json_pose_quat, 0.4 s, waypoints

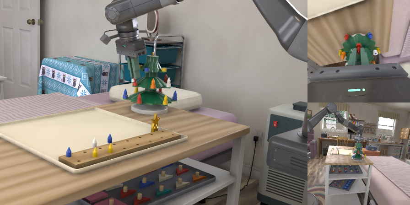R 680 153 931, -2 -25 -97, 100 -9 0, 10. Base. Camera -381 1074 1158, 70 -67 -22, -68 -73 6
{"arm": {"position": [0.680, 0.153, 0.931], "rotation": [0.084, 0.732, 0.669, -0.092], "gripper": 0.010}, "base": [0.000, 0.000, 0.000]}

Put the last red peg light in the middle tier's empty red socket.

{"arm": {"position": [0.680, 0.153, 0.925], "rotation": [0.084, 0.732, 0.670, -0.092], "gripper": 0.008}}
